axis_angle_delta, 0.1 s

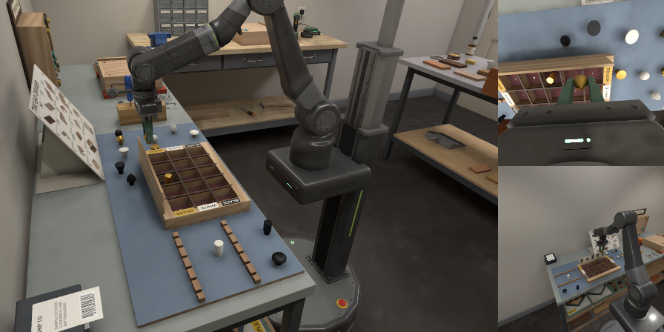R 599 -114 149, 0 0 -100, -2 -100 0, 27. Base. Camera 781 896 660, -40 -75 -52, -90 44 6

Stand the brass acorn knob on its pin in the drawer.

position: -2.2 -2.3 -2.0; rotation: -0.89 0.41 -0.20 0.2; gripper: 0.0
base: 0.0 0.0 0.0
